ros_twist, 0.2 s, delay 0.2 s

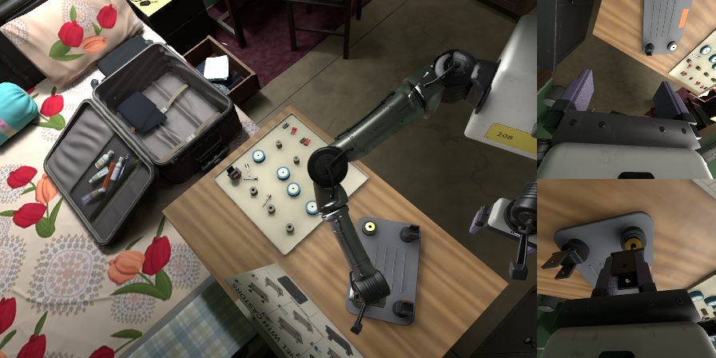R 553 -210 101, 0 0 -100, 25 -97 0, 28. L 369 -18 465, 0 0 -100, 0 -100 0, 94. Base. Camera 753 -222 1299, -31 -33 -89, -48 87 -15

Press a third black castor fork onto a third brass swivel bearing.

right_twist: {linear: {x: -0.003, y: -0.003, z: -0.025}, angular: {x: 0.00, y: -0.04, z: 0.03}}
right_gripper: {position: 0.001}
left_twist: {linear: {x: 0.000, y: 0.000, z: 0.000}, angular: {x: 0.00, y: 0.00, z: 0.00}}
left_gripper: {position: 0.094}
cmd_vel: {linear: {x: 0.000, y: 0.000}, angular: {z: 0.00}}
